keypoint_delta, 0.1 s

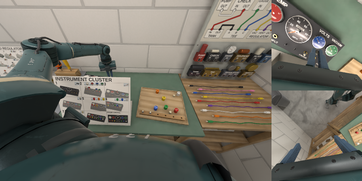R 553 133 -81, 0 100 0, -86 0 52, 110. L -196 457 575, 1 100 0, 98 -1 18, 10. Base. Head 31 47. Camera 579, 0 73 68, 100 0 0

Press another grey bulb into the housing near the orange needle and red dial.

R500500500 L446504498488500499508500501 B500500500 E499500
